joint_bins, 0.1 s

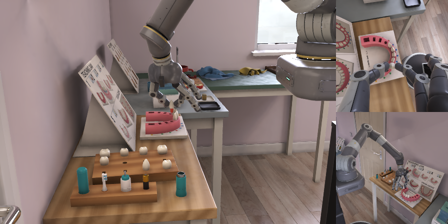R joints -46 59 -63 118 26 45 140, 497 -166 122, -11 -46 -88, -99 14 5, 13, tips 0 -19 175, 30 95 176, 0 17 177, -30 96 176. Torso joints 863. Base. Camera 410 1018 435, 8 -96 -28, -100 -8 -2

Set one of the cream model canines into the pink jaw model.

129 129 129 128 129 127 128 0 128 128 128 128 128 128 128 128 128 128 128 128 128 128 128 128
